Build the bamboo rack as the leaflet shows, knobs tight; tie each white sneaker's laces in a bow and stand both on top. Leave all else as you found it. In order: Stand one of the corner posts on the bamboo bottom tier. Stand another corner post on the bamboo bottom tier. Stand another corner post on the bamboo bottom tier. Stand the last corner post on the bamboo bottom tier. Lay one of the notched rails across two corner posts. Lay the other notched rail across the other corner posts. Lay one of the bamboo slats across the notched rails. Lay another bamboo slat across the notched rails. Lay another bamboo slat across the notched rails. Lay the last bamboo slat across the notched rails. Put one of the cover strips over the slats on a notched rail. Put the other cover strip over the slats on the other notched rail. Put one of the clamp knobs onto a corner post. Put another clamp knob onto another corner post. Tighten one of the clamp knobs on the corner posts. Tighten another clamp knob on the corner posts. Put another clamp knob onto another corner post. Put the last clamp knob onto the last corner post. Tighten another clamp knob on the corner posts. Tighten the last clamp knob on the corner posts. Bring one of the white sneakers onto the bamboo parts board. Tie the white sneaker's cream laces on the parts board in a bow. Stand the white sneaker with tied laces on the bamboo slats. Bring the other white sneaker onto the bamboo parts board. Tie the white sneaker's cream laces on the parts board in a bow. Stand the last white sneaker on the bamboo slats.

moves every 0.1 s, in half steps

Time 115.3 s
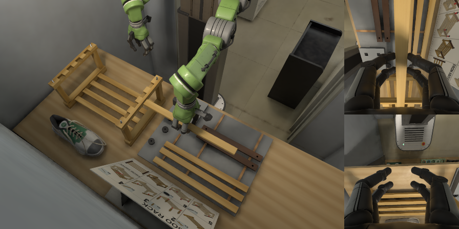C561 R451721466500600500583500445042t518471647i518529647m482529647r482472647e473673539 L500701354500600499445500416021t518517646i518481646m482481646r482518646e533658421

L399496543
L400496542
L400496542501498502500
L400494542
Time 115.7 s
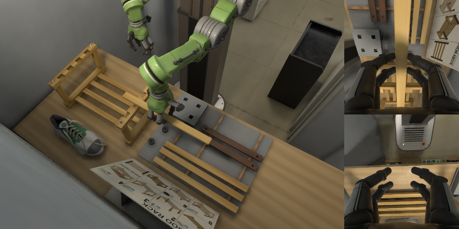C561 R451721466500600500583500445042t518471647i518529647m482529647r482472647e473673539 L479701363500600500446500416021t518517646i518481646m482481646r482518646e525658421

L399494543
L399494543
L400494542499500503500
L400496542
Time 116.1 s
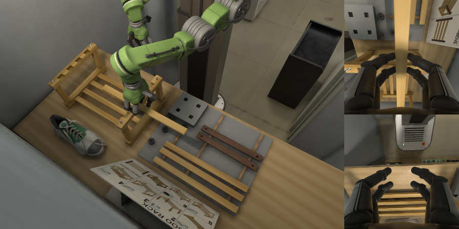C561 R451721466500600500583500445042t518471647i518529647m482529647r482472647e473673539 L457700372501600500446500416021t518517646i518481646m482481646r482518646e515657421

L400496542
L400498542
L400500542
L400500542
